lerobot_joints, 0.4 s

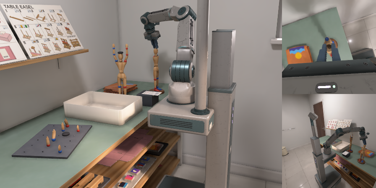R joints -95 -41 -114 79 -63 81 87, 415 -496 349, -10 -43 -90, -97 24 0, 13. Torso joints 481. Base. Camera -361 1367 564, 42 -86 -27, -90 -43 -3
{"j1.pos": -94.9, "j2.pos": -40.9, "j3.pos": -113.7, "j4.pos": 78.7, "j5.pos": -63.3, "j6.pos": 81.3, "j7.pos": 87.0, "grip.pos": 12, "t1.pos": 480.6, "forward.pos": 0.0, "left.pos": 0.0, "turn_left.pos": 0.0}

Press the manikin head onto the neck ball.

{"j1.pos": -93.9, "j2.pos": -39.4, "j3.pos": -112.7, "j4.pos": 79.3, "j5.pos": -62.2, "j6.pos": 81.8, "j7.pos": 86.7, "grip.pos": 12, "t1.pos": 480.7, "forward.pos": 0.0, "left.pos": 0.0, "turn_left.pos": 0.0}
